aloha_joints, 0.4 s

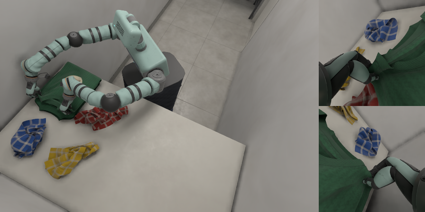R joints 108 32 -84 34 128 -61 -1, 762 -84 883, 0 0 -100, 78 63 0, 0, tips 17 24 104, 18 39 104, 4 36 104. L joints 120 43 -99 89 104 -99 140, 631 95 883, 0 0 -100, -81 -58 1, 1, tips 10 -24 104, 18 -37 104, 3 -39 106. Torso joints 130. Base. Camera 463 703 1898, -30 -34 -89, -87 49 10
[2.098, 0.747, -1.725, 1.546, 1.815, -1.731, 2.436, 0.01, 0.010, -0.024, 0.104, 0.018, -0.037, 0.104, 0.003, -0.039, 0.106, 1.880, 0.551, -1.467, 0.597, 2.234, -1.071, -0.023, 0.00, 0.017, 0.024, 0.104, 0.018, 0.039, 0.104, 0.004, 0.036, 0.104, 0.130, 0.000, 0.000, 0.000]

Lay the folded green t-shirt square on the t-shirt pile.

[2.094, 0.745, -1.727, 1.544, 1.807, -1.728, 2.436, 0.01, 0.018, -0.063, 0.083, 0.013, -0.015, 0.089, 0.005, -0.025, 0.097, 1.880, 0.526, -1.462, 0.554, 2.238, -1.078, -0.032, 0.01, 0.018, 0.062, 0.085, 0.014, 0.015, 0.089, 0.005, 0.026, 0.097, 0.129, 0.000, 0.000, 0.000]
